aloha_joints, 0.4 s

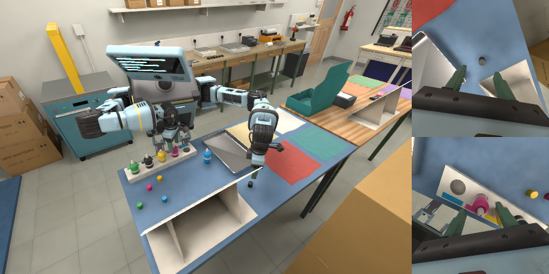R joints 138 17 -91 121 105 -85 43, 348 -17 101, 0 0 -100, 86 -51 0, 66. L joints 133 38 -96 69 -82 94 -88, 629 298 108, 0 0 -100, 87 -49 0, 60. Torso joints 345. Base. Camera 1089 -61 740, -75 22 -63, 29 96 -1
[2.315, 0.658, -1.671, 1.207, -1.435, 1.643, -1.532, 0.55, 2.400, 0.300, -1.593, 2.109, 1.840, -1.489, 0.754, 0.60, 0.345, 0.000, 0.000, 0.000]

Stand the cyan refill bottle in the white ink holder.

[2.315, 0.657, -1.671, 1.206, -1.435, 1.643, -1.532, 0.55, 2.438, 0.141, -1.531, 1.851, 1.905, -1.567, 0.674, 0.60, 0.345, 0.000, 0.000, 0.000]
